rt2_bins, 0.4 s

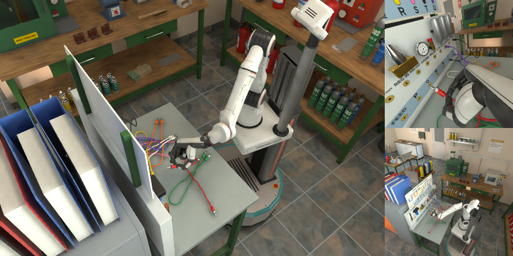R 577 209 180, 61 39 -69, 41 -90 -14, 0, tips 24 55 154, 27 73 156, 9 64 89, -14 61 79, -31 59 72. Base. Camera 831 953 1409, -26 -58 -77, -92 39 1

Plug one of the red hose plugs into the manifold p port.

0 145 146 71 96 141 93 255 128 128 128 128 128 128 128 128 128 128 128 128 128 128 128 128 128 128
